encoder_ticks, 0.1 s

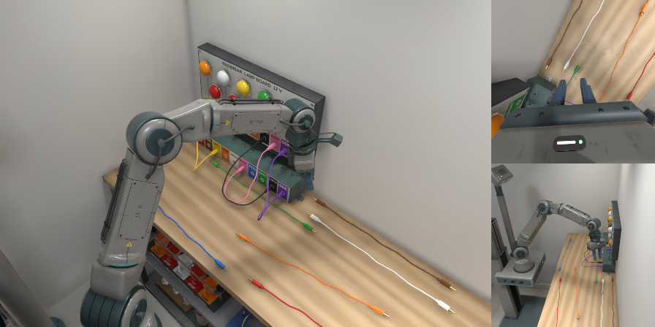R joints -26 33 -47 82 16 64 35, 634 -95 192, 14 -21 -97, -82 -58 0, 27. Torso joints 453. Base. Camera -47 -486 960, 54 50 -68, 69 -72 1
1756,2418,1509,2982,2225,2772,2442,27,453,0,0,2048

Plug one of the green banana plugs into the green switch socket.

1734,2488,1465,3009,2254,2733,2585,27,453,0,0,2048
